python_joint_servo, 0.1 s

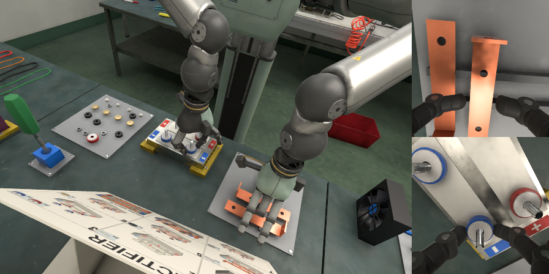R joints 99 0 -113 78 -68 14 19, 540 39 61, -1 0 -100, -87 50 1, 28, tips 0 -24 145, 23 84 142, 0 22 146, -23 84 142. L joints 100 36 -121 86 -65 10 140, 584 268 36, 0 -1 -100, -100 -1 0, 30, tips 0 25 129, 23 -102 129, 0 -22 131, -23 -103 129. Torso joints 727. Base. Camera 903 200 517, -66 -23 -72, -44 89 12
right.servo_j([1.727, -0.001, -1.979, 1.365, -1.194, 0.237, 0.330])
right.gripper.move(0.028)
right.move_thumb(0.000, -0.024, 0.145)
right.move_index(0.023, 0.084, 0.142)
right.move_middle(0.000, 0.022, 0.146)
right.move_ring(-0.023, 0.084, 0.142)
left.servo_j([1.744, 0.635, -2.108, 1.494, -1.142, 0.171, 2.437])
left.gripper.move(0.030)
left.move_thumb(0.000, 0.025, 0.129)
left.move_index(0.023, -0.102, 0.129)
left.move_middle(0.000, -0.022, 0.131)
left.move_ring(-0.023, -0.103, 0.129)
torso.move(0.727)
base.move(0.000, 0.000, 0.000)

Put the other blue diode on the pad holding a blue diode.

right.gripper.move(0.034)
right.move_thumb(0.000, -0.027, 0.145)
right.move_middle(0.000, 0.025, 0.147)
left.move_middle(0.000, -0.023, 0.131)
